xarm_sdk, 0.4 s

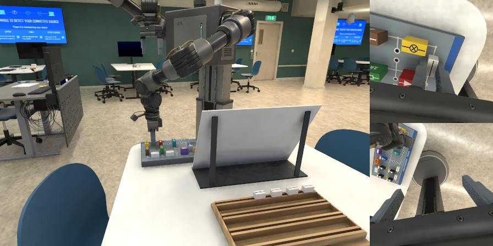R 301 -100 455, 0 0 -100, 0 -100 0, 110. L 418 18 45, 0 0 -100, -60 -80 0, 17. Base. Camera 1064 794 479, -71 -63 -32, -66 75 0
right.set_servo_cartesian([300.9, -99.8, 455.3, -180.0, 0.1, -0.1])
right.set_gripper_position(850)
left.set_servo_cartesian([418.2, 18.0, 44.7, -179.8, -0.1, -36.9])
left.set_gripper_position(129)
base.move(0.0, 0.0, 0.0)

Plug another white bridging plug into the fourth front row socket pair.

right.set_servo_cartesian([300.7, -99.7, 455.0, -180.0, 0.0, -0.1])
left.set_servo_cartesian([419.2, 19.0, 51.0, -179.8, -0.1, -36.9])
left.set_gripper_position(278)
base.move(0.1, 0.0, 0.0)
